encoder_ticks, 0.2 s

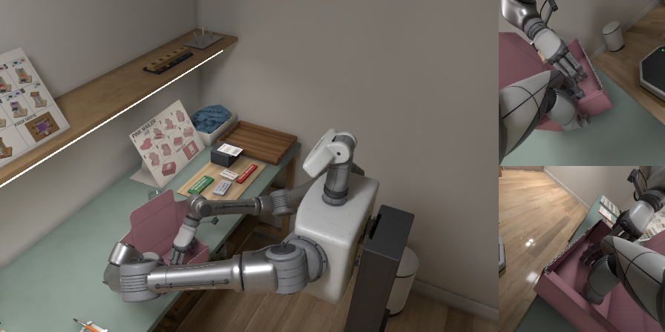R joints 35 21 -38 91 63 -73 -41, 598 -30 838, 1 1 -100, 4 100 1, 75, tips 11 6 134, 25 97 135, 7 96 135, -11 97 131. L joints 73 41 -109 63 -29 43 82, 640 122 856, 1 4 -100, 12 99 4, 31, tips 15 -32 134, 25 -78 135, 7 -80 135, -11 -80 132. Torso joints 812. Base. Camera -159 971 2171, 36 -73 -58, -89 -46 2
2446,2288,1610,3080,2765,1212,1579,75,11,6,134,25,97,135,7,96,135,-11,97,131,2873,2510,810,2764,1721,2539,2979,31,15,-32,134,25,-78,135,7,-80,135,-11,-80,132,812,0,0,2048

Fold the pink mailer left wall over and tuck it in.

2445,2285,1608,3066,2768,1216,1569,75,11,6,134,25,96,135,6,99,137,-11,97,131,2877,2509,804,2759,1718,2543,2983,28,16,-36,134,25,-79,135,7,-79,135,-11,-79,131,812,0,0,2048
